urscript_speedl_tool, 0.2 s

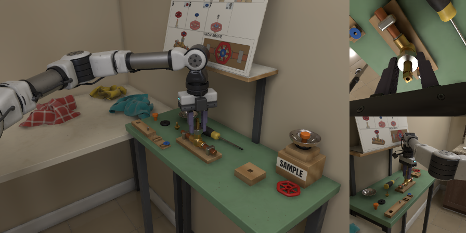R 55 405 776, 0 100 0, 97 0 23, 30. Camera 485, -2 42 91, 100 4 0

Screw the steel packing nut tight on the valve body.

speedl(in_tool([0.001, 0.001, 0.001, -0.01, 0.00, 1.99]), a=5)
rq_move(254)
